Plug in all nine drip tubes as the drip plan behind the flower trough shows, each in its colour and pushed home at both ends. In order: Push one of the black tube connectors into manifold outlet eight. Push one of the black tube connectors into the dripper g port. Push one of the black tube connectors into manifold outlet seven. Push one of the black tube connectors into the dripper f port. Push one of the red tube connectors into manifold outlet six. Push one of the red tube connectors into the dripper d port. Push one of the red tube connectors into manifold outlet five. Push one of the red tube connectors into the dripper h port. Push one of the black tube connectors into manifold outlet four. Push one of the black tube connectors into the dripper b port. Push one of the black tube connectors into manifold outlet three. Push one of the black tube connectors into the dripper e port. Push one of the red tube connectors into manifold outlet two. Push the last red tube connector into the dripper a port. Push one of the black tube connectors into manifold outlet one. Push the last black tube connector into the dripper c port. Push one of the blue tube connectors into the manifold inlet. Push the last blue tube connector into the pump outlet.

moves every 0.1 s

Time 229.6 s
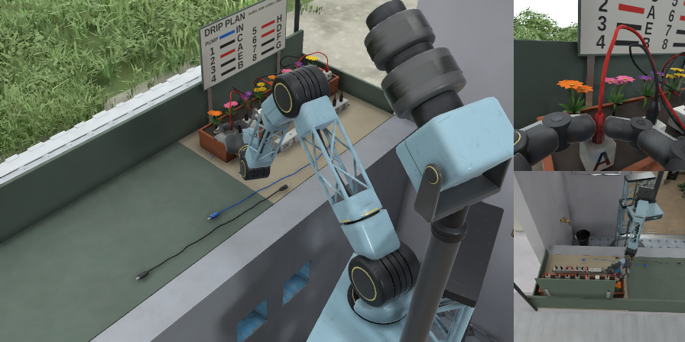C541 R479809666469507595595498531006t500484657i530595676m500513660r470602674e529701555

hold
R500501500
R500502500t500513493m500479487r500505497
Rt500504498m500492497r500502499
Rt500499500m500499500r500501500
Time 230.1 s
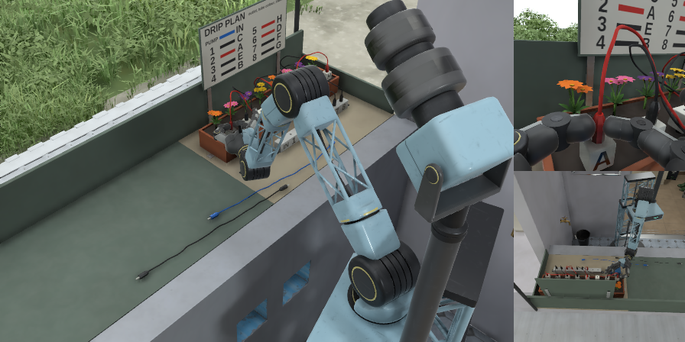C541 R479809666469507595595498531007t500484658i530595676m500514661r470603673e528701555

R500501500m500500499
Rt500499499m500500499
R499499500m500500499r500499501
R500498498t500497500i500505497m500503500r500503498
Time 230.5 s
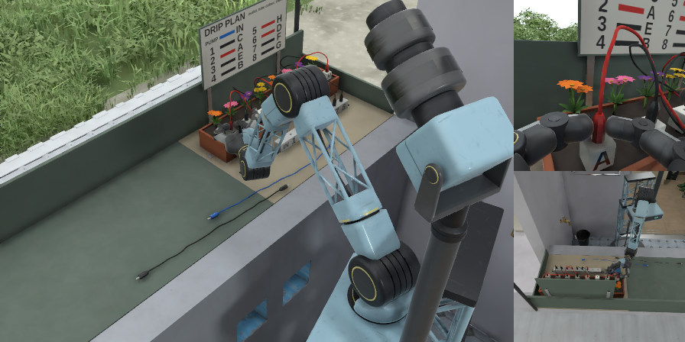C541 R479808666469507595595498531010t500482657i530595676m500516660r470603674e528701555

R503496490t500493501i500513493m500507500r500510494
R507492480499500499500i500520489m500508500r500513491
R509487474498498496500t500496501i500520488m500505500r500518486
R509484474496496492500i500516489m500501500r500513490
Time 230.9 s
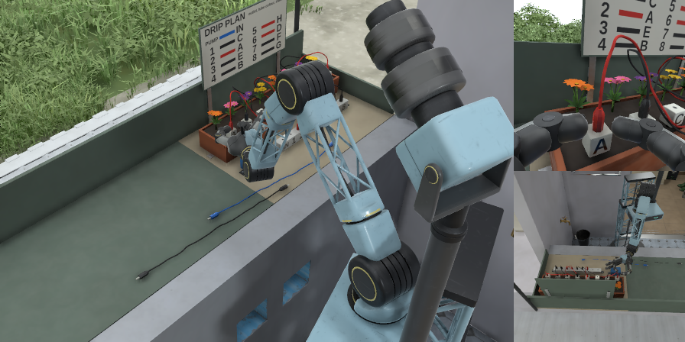C541 R481805658468510594594495533023t500476658i530616665m500523660r470613666e531695550

R507483480494494486500i500510492r500508494
R506483485492492481500i500506494r500506495
R505483488491491479500i500504496r500505496
R505483488490491478500r500506494
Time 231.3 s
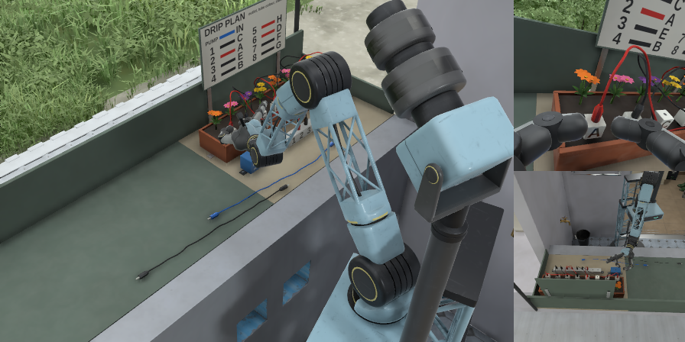C541 R484798651463530588586475545022t500476658i530623658m500522660r470620661e538682537

R505482488491491478500
R505482487492490478500r500503497
R507483487492490477500r500505496
R509486486493490477500r500505496
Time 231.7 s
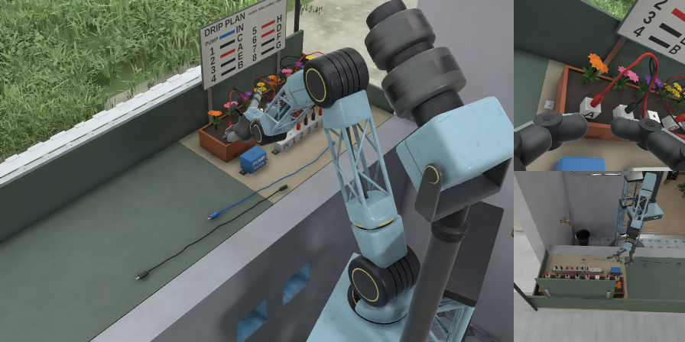C541 R486792645464551578567456560022t500476658i530624657m500522660r470622659e545672523

R512489485494489478500r500504496
R515494484494489478500r500501499
R517499484495488479500r500501499
R517503483495487479500r500503497
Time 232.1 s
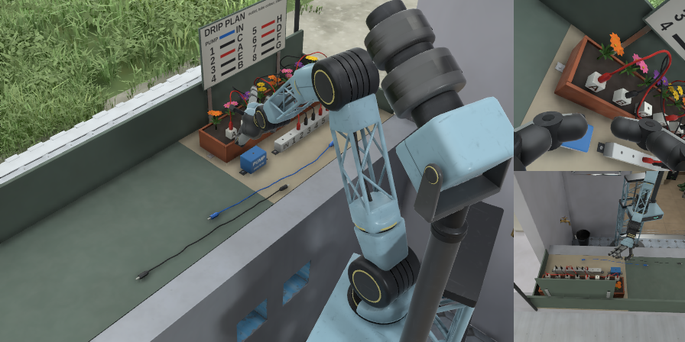C541 R493790638470567568539444573022t500476658i530624657m500522660r470622659e548667514

R520506485495486480500
R520509485495485480500
R522511485494485481500
R522513485494484482500
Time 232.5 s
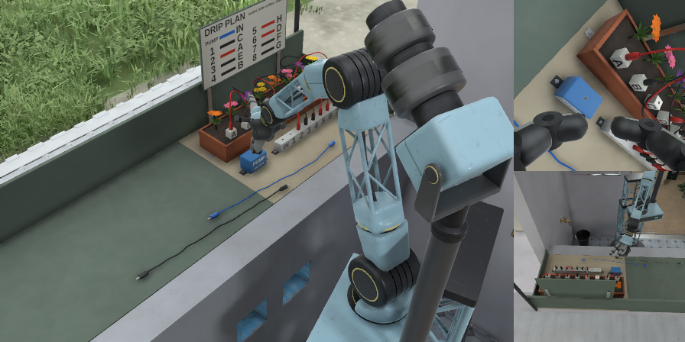C541 R501794631477579557506443582022t500476658i530624657m500522660r470622659e554665512

R523515485493483483500
R524517485492483484500e516501510
R525519485490483485500
R525521484489482485500
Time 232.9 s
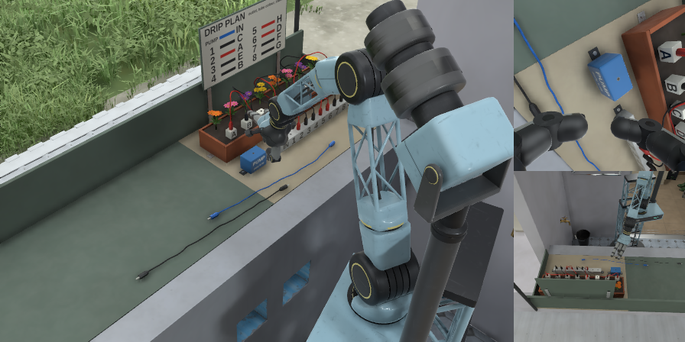C541 R512802624483589542472455585022t500476658i530624657m500522660r470622659e561665515

R527523484488483485500
R527526484488483486500
R526531484487484486500
R524536486486485486500
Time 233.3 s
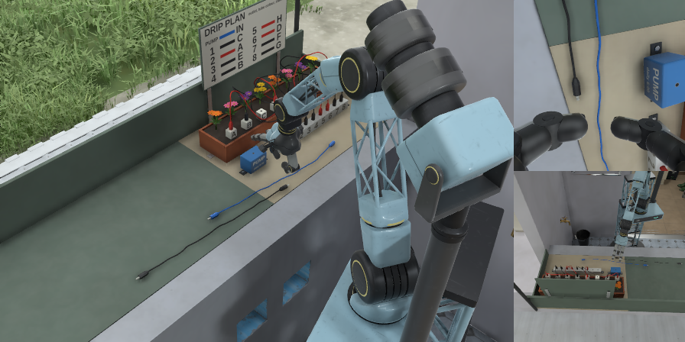C541 R523814616495597522444479580022t500476658i530624657m500522660r470622659e564667523

R517540490486487486500
R509541494488490488500
R503535498492494492500
R500526500496497495500
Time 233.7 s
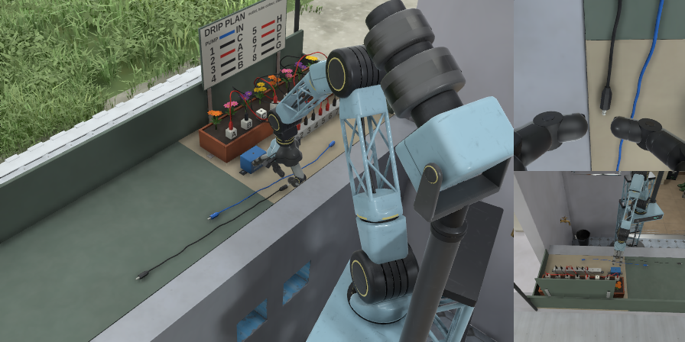C541 R527829614507600507432499574022t500476658i530624657m500522660r470622659e559675537

R499513500
R500505499
hold
hold
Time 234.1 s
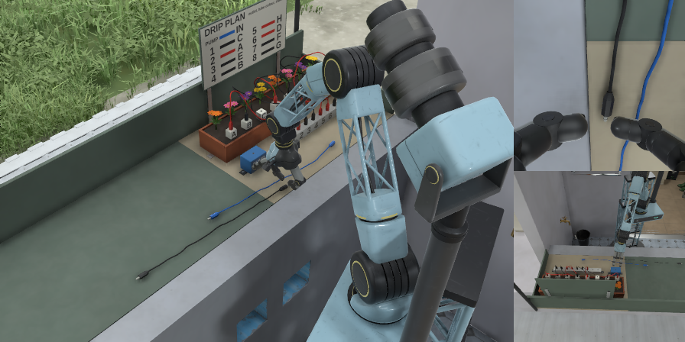C541 R527832614508599507432500573022t500476658i530624657m500522660r470622659e557677539

R495509500500499500500
R492517499
R493519499500499500500
R497515500
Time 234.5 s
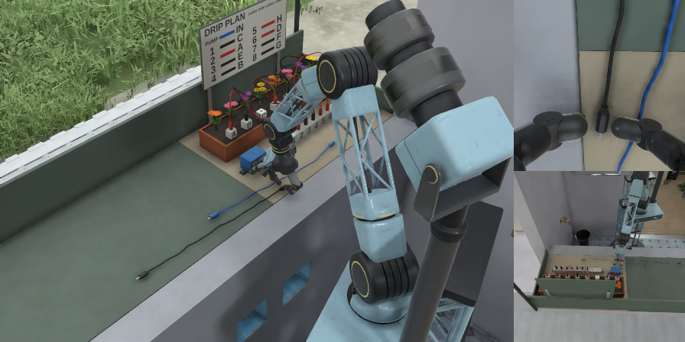C541 R525838614508599507431501572022t500476658i530624657m500522660r470622659e554680543

R500510500
R500508500
R500506500
R500505499
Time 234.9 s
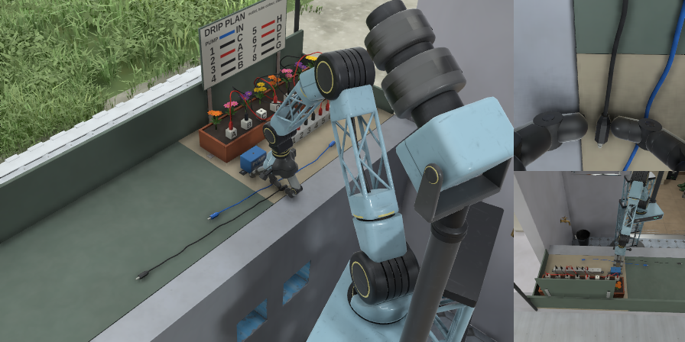C541 R525841614508599507431500573022t500476658i530624657m500522660r470622659e553682545

hold
hold
Rt500501500m500498500r500503497
Rt500505500m500495500
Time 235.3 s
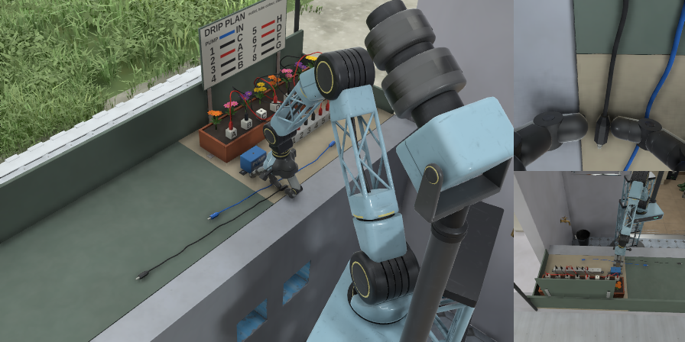C541 R525841614508599507431500573021t500477658i530624657m500521660r470622660e553682545

hold
R500501500m500495500r500503497
Rt500503500m500495500
Rt500503500
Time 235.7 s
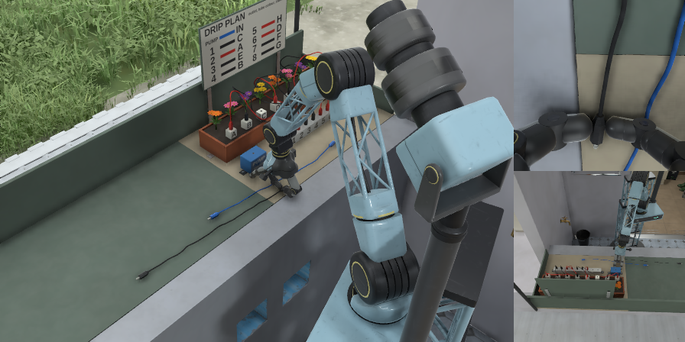C541 R525841614508599507431500573011t500481658i530624657m500516660r470621660e553682545

Rt500501499i500499501m500496498r500503497
Rt500507495i500495504m500487492r500500499
Rt500513491i500493506m500478485r500497503
Rt500515491i500492506m500476484r500494505
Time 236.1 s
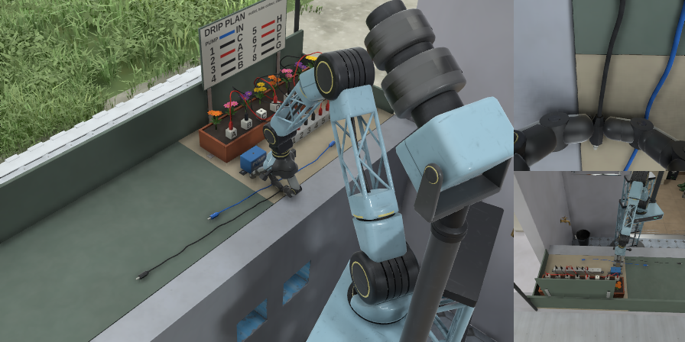C541 R525841614507599507431500573007t500483656i530623659m500513658r470617664e553682545

Rt500516492i500492506m500476485r500494505
Ri500492506r500493505
Ri500492506r500494504
Rm500475485r500495504
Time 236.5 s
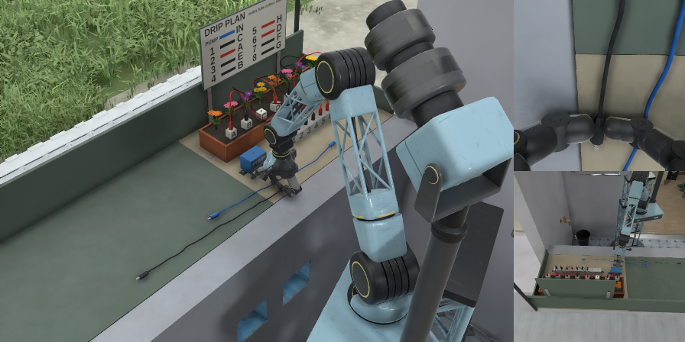C541 R525841614507599508431499573007t500484657i530619661m500513659r470613667e553682545

Ri500492506r500494504
R501500500m500475484r500493505
R501491500499500499500
R501481499501501500500t500515491i500492506r500495503
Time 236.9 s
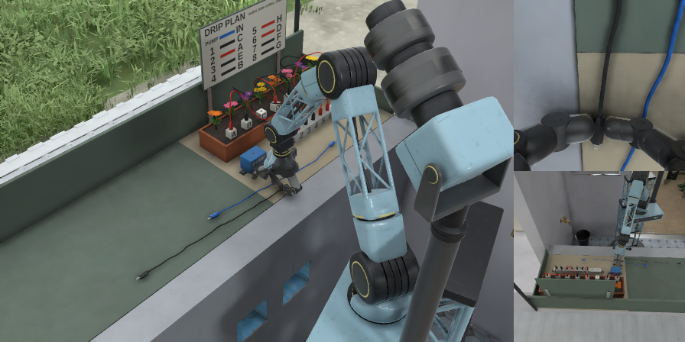C541 R525839614507599508431499573006t500483657i530614665m500513659r470607671e554681544

R501472499506505504500i500492505r500499500
R502469498511509507500i500492505
R507466499515512509500i500492505
R512465501517514510500i500492505
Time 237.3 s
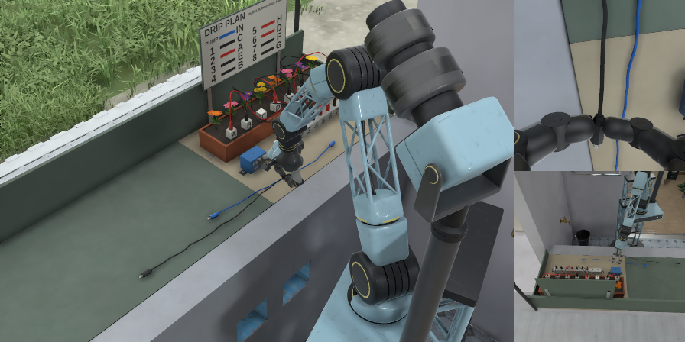C541 R527826614499597525443479579006t500483657i530605671m500513659r470602674e558672530

R520468504517516511500i500492504
R529474507517517511500i500491504
R535481509515517511500
R538486510514517511500
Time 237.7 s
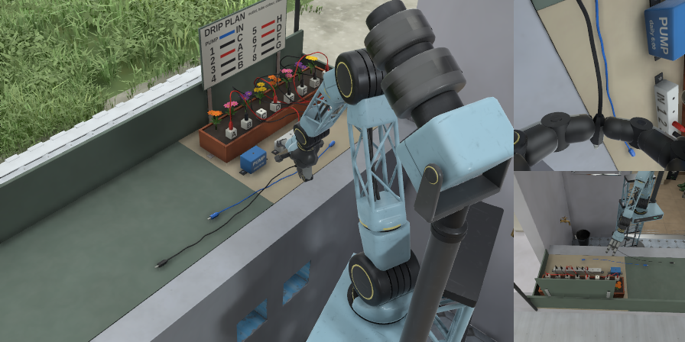C541 R539815617493588548469452582006t500483657i530596675m500513659r470602674e560665515

R543490512512519511500
R544492513511519512500
R546494513510519513500e504500501
R547496513509519514500e508501506
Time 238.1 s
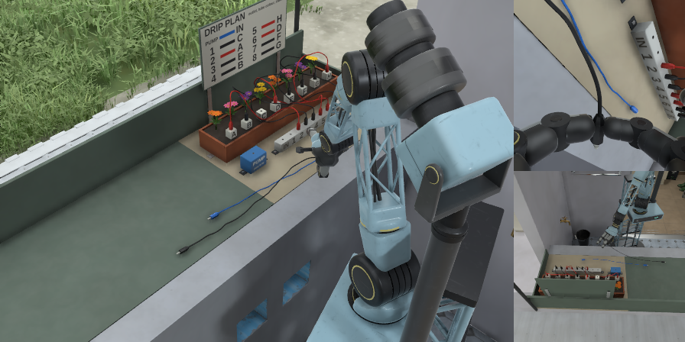C541 R558812623493578563502437578006t500483657i530595676m500513659r470602674e562663512

R546497516507518515500e513503512
R548496520507517517500e513504517
R543495527506516519500e509507522
R534494533506514520500e507510526
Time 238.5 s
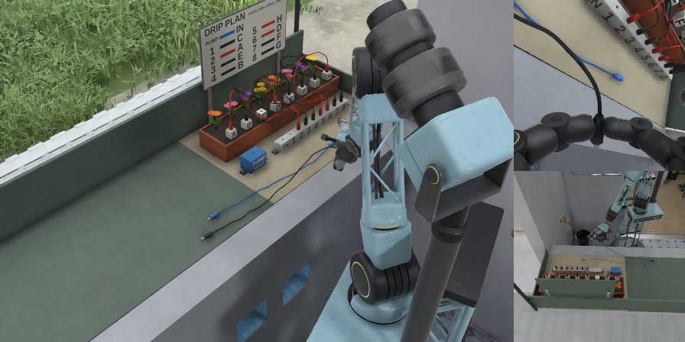C541 R576810632491569571537436567006t500483657i530595676m500513659r470602674e567665519

R518494541506513520500e506512529
R500493546506512521500e505514530
R481493546507511522500
R468494542508510523500
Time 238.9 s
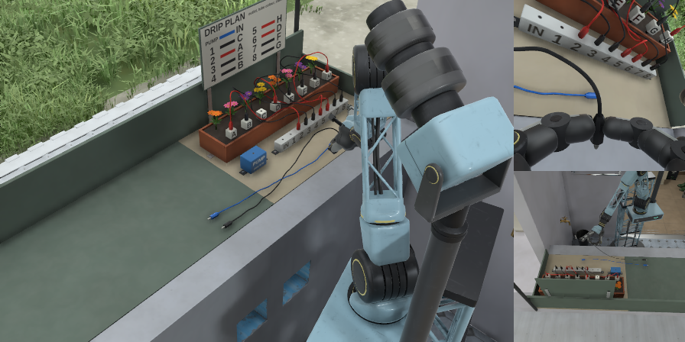C541 R574807651484559579566446553006t500483657i530595676m500513659r470602674e569670531

R460495538509509523500
R456496536509508523500
R453497536511507523500
R452499536512507523500
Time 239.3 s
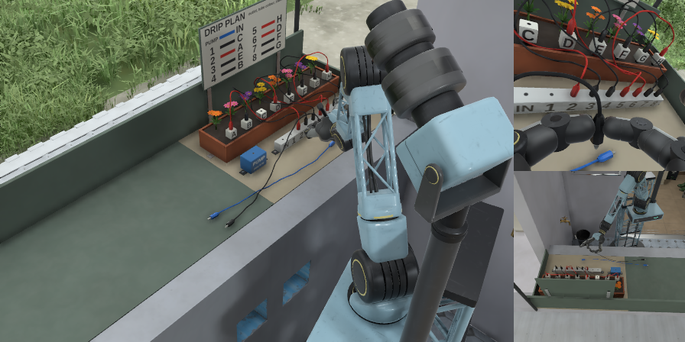C541 R556805667477540588586466538006t500483657i530595676m500513659r470602674e565678542

R450503536513507522500
R448507537513507522500
R455518531513506520500e472545542
R468531522512505516500e479550544
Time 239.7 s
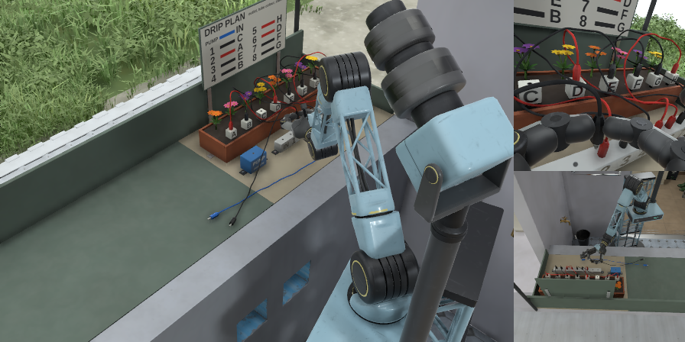C541 R538809682477518596596487526006t500483657i530595676m500513659r470602674e556693558

R481535512508504510500e491544538
R492531505504502505500
R498519500
R499509498
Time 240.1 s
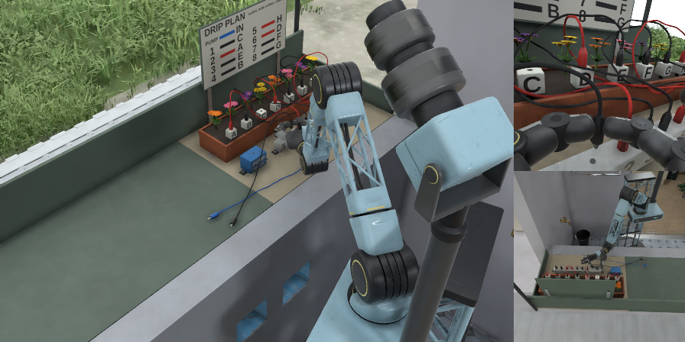C541 R535820684478511597597493523006t500483657i530595676m500513659r470602674e554706570

hold
hold
R500500500
R501504500500501502500
